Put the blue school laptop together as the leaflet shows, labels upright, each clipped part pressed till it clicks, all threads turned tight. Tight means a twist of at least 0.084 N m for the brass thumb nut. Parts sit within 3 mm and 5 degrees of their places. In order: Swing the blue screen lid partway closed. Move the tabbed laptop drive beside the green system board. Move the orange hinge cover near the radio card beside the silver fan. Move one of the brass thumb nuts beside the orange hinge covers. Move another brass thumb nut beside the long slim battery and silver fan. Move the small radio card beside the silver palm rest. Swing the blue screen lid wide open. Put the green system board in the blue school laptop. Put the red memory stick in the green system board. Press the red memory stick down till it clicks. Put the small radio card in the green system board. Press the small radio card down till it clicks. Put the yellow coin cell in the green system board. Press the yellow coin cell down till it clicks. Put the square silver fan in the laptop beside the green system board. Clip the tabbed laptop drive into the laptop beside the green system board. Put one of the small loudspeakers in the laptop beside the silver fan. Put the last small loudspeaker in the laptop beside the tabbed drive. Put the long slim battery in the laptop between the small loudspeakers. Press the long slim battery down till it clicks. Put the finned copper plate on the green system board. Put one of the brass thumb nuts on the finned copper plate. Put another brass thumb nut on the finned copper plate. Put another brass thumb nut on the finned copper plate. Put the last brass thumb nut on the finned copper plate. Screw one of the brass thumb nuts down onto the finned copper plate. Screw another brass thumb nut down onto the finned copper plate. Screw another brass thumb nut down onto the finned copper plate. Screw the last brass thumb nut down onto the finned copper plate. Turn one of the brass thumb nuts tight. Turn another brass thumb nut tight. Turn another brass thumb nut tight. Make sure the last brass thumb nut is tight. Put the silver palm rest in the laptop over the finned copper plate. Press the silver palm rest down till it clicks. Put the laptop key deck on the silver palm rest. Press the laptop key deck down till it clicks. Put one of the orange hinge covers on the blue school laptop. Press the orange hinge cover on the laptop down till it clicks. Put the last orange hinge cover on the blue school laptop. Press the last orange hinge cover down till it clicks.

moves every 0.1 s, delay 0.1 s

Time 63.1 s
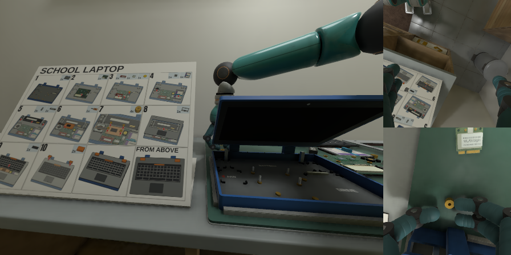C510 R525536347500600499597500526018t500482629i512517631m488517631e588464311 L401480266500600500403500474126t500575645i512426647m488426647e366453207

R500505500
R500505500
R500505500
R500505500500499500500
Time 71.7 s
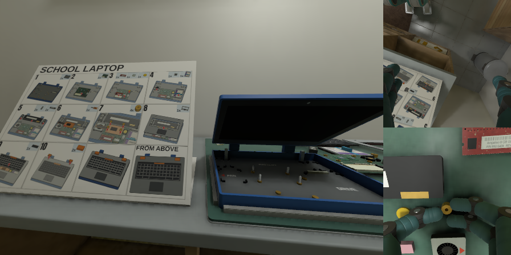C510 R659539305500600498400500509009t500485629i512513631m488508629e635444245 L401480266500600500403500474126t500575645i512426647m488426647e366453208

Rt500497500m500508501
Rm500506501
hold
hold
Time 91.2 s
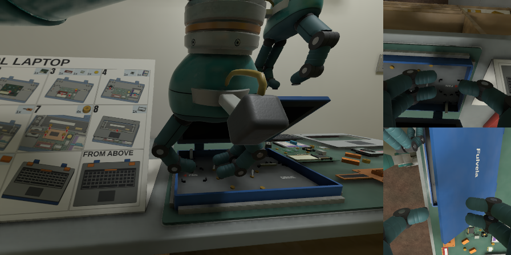C510 R540492306501600500491500600046t500468629i512531631m488531631e611445292 L506524290497594534400500491027t500523629i512479631m488479631e435468285

L500500500
hold
R500502500 L500501500
R499508500 L499506504501500500500
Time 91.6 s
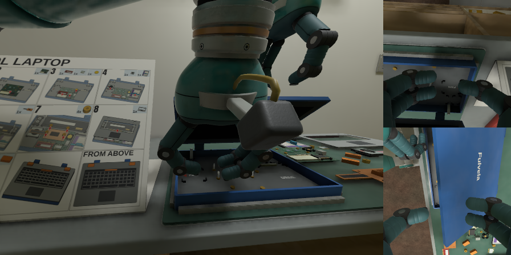C510 R539492306501600500491500600046t500468629i512531631m488531631e612445292 L507524290497594534400500491027t500522629i512479631m488479631e435468285

R498515500 L497512508
R497521500500499500500 L496515509
R497523500 L496516508
R497518505 L498512506
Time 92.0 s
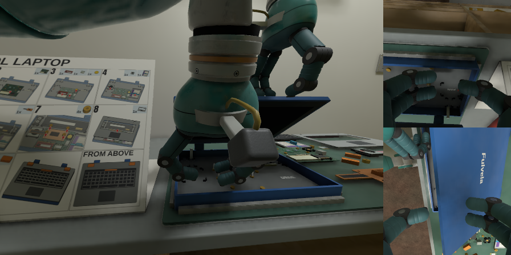C510 R539499306501600500490501600046t500468629i512531631m488531631e611448293 L505529293497594534400500491027t500522629i512479631m488479631e433472284

R498512511 L500508503501499501500
R498506513500500501500 L500504500
R499502512 L500502499500500500500
R499500507
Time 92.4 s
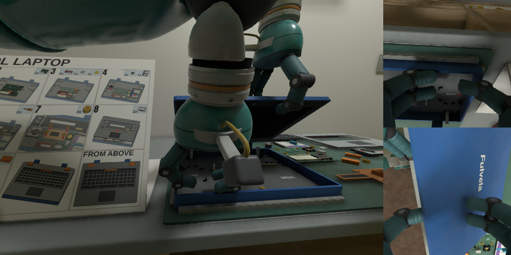C510 R537504310500600499490501600046t500468629i512531631m488531631e610450295 L505532294496594535401500490026t500522629i512480630m488479631e434473284

hold
Li500499502
hold
R500499501
R500495502
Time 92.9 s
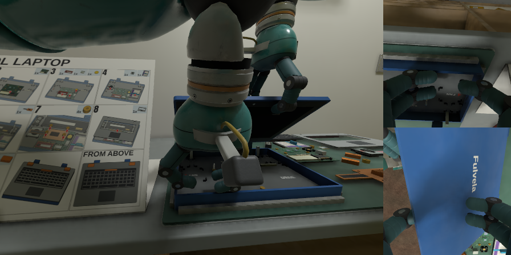C510 R537504311500600499490501600046t500468629i512531631m488531631e610450295 L505532294496594535400500490026t500522629i512480630m488479631e434473284

R500490504 Li500498502
R499485509
R499481514
R498477521 Li500498503
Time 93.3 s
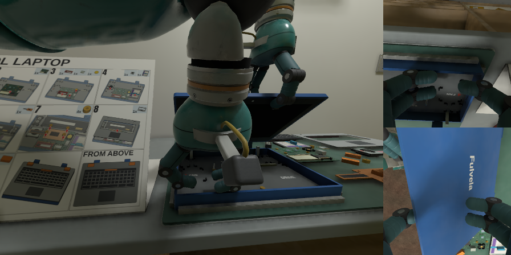C510 R537499314500600500490500600047t500467631i512531631m488531631e609448296 L505532294497594535400500490026t500522629i512480630m488479631e434473284

R498474528t500501498
R498476532t500502498e485493509 Li500497503
R497479534e483493510
R497482535t500503498
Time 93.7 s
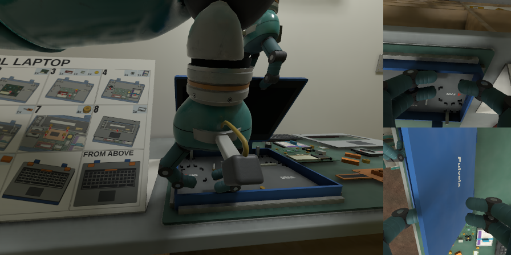C510 R536489326500600499490501600048t500466630i512531631m488531631e602446300 L505532294497594535400500490026t500522629i512480630m488479631e434473284

R498486537
R498490539501500499500t500503498
R497493539t500503498
R497498539t500503498
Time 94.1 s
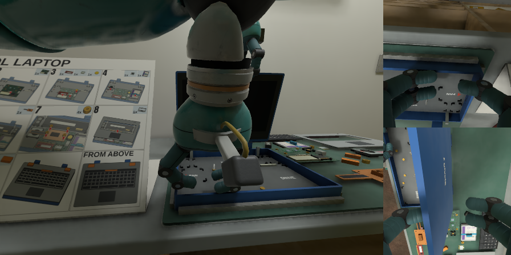C510 R534483343500600499490501600047t500467629i512531631m488531631e593446305 L505532294497594535400500490026t500522629i512480630m488479631e434473284

R497502540t500503499 Li500496502
R498505540t500503499
R498508539t500503499
R498512537e473503509 Li500496503
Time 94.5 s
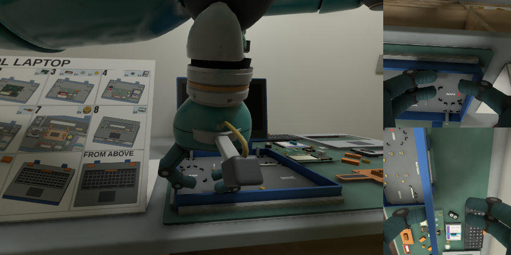C510 R533484360500600499490501599046t500468629i512531631m488531631e581448310 L505532294497594535400500490026t500522629i512479630m488479631e434473284

R498515534e473504508
R498513527t500502500e475503507
R499510519e482503504
R500504509t500501501e491501503
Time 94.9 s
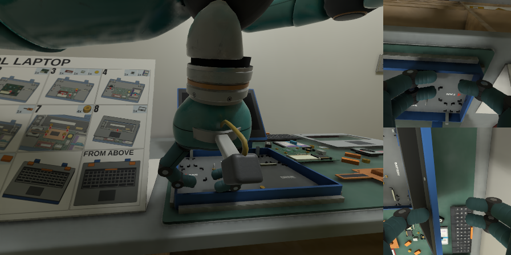C510 R531490373500600499490501599045t500469628i512531631m488531631e571449313 L505532294496594535400500490026t500522629i512479631m488479631e434473284

R500504503
hold
Rt500500501
R500499500 L500501500
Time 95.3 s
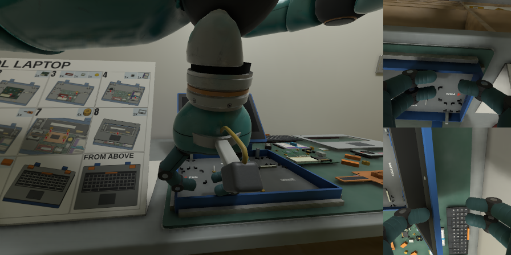C510 R531492374500600499490501600045t500469629i512531631m488531631e570451313 L505533294497594535400500490026t500522629i512479630m488479631e433473284

R500495497500501499500 L500494500
R500490495t500499501 L500486500
R500484496t500499500 L500478500i500500499
R500480498 L500475499i500502498
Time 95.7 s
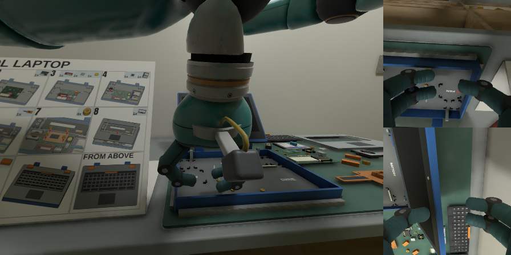C510 R531489373501600500491500600045t500469630i512531631m488531631e570450313 L505530294497594535400500490028t500522629i512476633m488479631e433472284

R499482500 L500477500i500503498
R500487500 L500482500
R500493500 L500491500
L500497500
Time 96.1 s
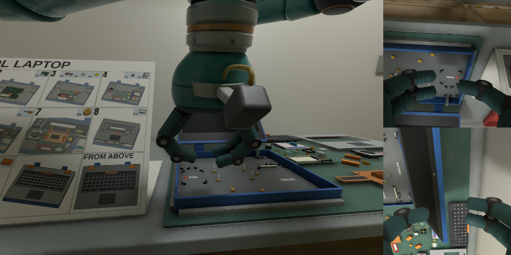C510 R531482373501600500491500600046t500468630i512531631m488531631e568446312 L505520294496594535400500490027t500522629i512479631m488479631e434466284

R500500500
hold
R500499500
R501493497500498500500
R504488493500494500500
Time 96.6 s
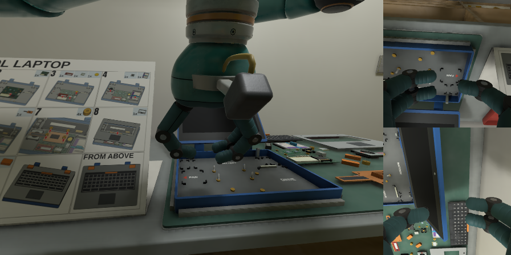C510 R531481373501600500491501600046t500468630i512531631m488531631e568445312 L505519294496594535400500490026t500522629i512479631m488479631e433466284

R511491481500484501500
R518498468500474501500e549498488 L501500500
R524502459500468500500e556494481
R525503455499465500500
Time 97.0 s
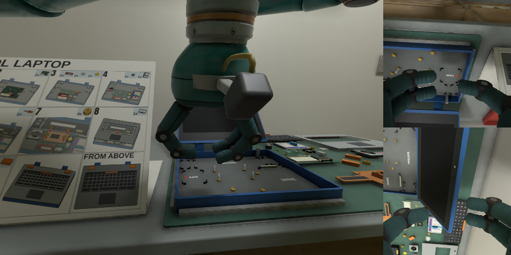C510 R537477362501600501462500593046t500468630i512531631m488531631e586443307 L505519294496594535400500490026t500522629i512479631m488479631e434466284

R524501454499463501500
R525503454499463501500
R526503454499463500500
R525502454499463500500
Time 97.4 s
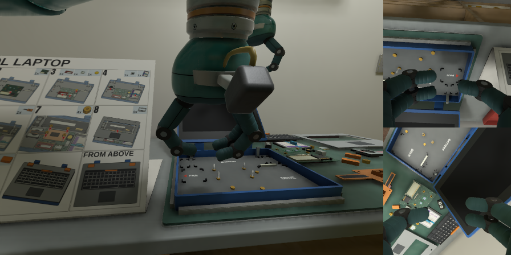C510 R549478343500600501420500559046t500468630i512531631m488531631e606444296 L505518294496594535400500490026t500522629i512479631m488479631e434465284

R525502454498463500500
R525502454498463500500e533498464
R524502457499465500500
R522502460499468500500
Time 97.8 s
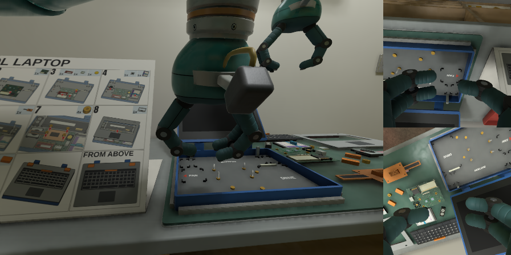C510 R559479325500600501401500514046t500468630i512531631m488531631e617444285 L505518294496594535400500490026t500522629i512479631m488479631e434465284

R517502469499476500500
R511501480499484500500
R505500490499491500500
hold
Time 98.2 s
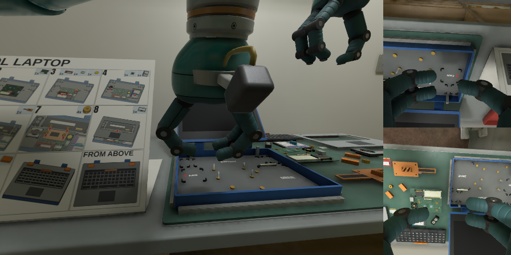C510 R567480311500600500403500476046t500468630i512531631m488531631e626444272 L505518294496594535400500490026t500522629i512479631m488479631e434465285

hold
hold
B500499500
B500496499
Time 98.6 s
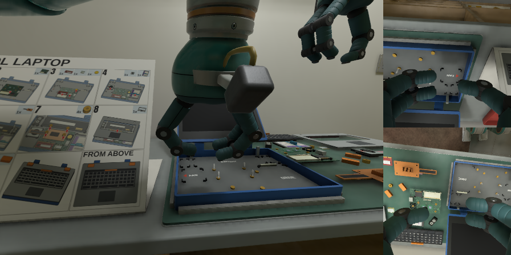C510 R567480311500600500403500475046t500468630i512531631m488531631e626444272 L505518294496594535400500490026t500522629i512479631m488479631e434465284

B501492497
B502487495
B503482493
B503478492
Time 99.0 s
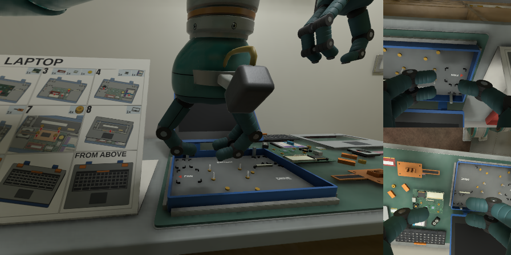C510 R567480311501600500403501475046t500468630i512531631m488531631e628444272 L505518294496594535400500490026t500522629i512479631m488479631e435465285

B503474491
B503471490
B504469489
B504466488
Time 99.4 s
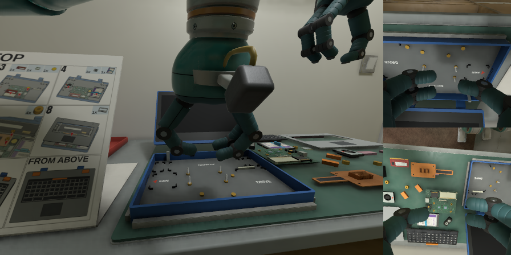C510 R567480311500600500403500475046t500468630i512531631m488531631e628444272 L505518294496594535400500490026t500522629i512479631m488479631e436465286

B504464487
B504464487
B504464487
B504463487
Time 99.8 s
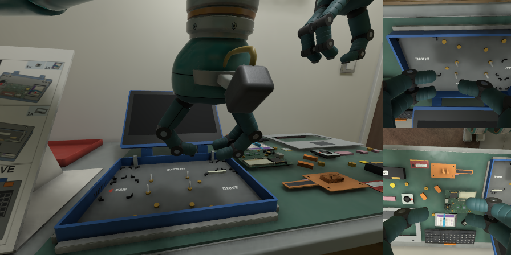C510 R567480311500600500403500475046t500468630i512531631m488531631e628444272 L505518294496594535400500490026t500522629i512479631m488479631e436465286

B504464487
B504466488
B504468489
R499500499 B504470490
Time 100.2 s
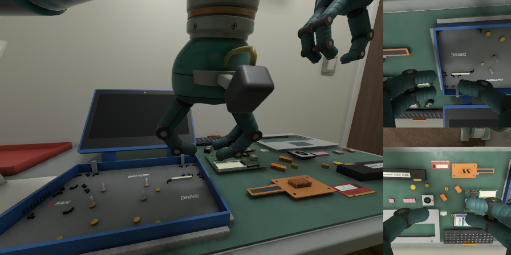C510 R567480311500600500403500475046t500468630i512531631m488531631e628444272 L505518294496594535400500490026t500522629i512479631m488479631e435465285

B504473490
R500500500 B503476491
B502480493
B502485495
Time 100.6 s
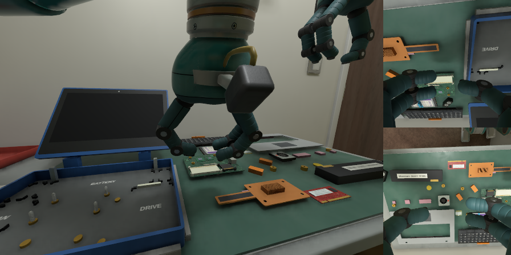C510 R567480311500600500403500475046t500468630i512531631m488531631e626444272 L505518294496594535400500490026t500522629i512479631m488479631e433465284

B501490496
B501494498
hold
hold
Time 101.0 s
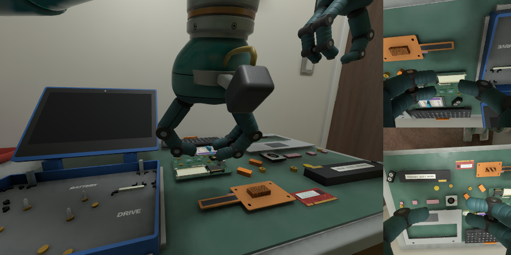C510 R567480311500600500403500475046t500468630i512531631m488531631e626444272 L505518294496594535400500490026t500522629i512479631m488479631e433465284

hold
hold
hold
L503502507498498499500
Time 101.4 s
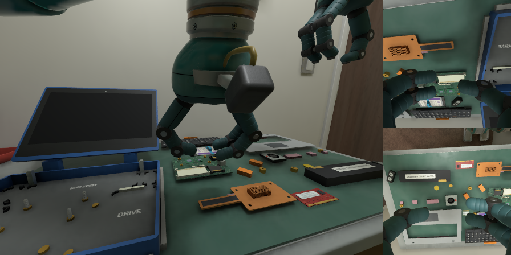C510 R567480311500600500403500475046t500468630i512531631m488531631e626444272 L505518294496594535400500490026t500522629i512479631m488479631e434465285

L506505515495496498500
L510508524492494497500
L513510532490492497500
L515512537488490497500
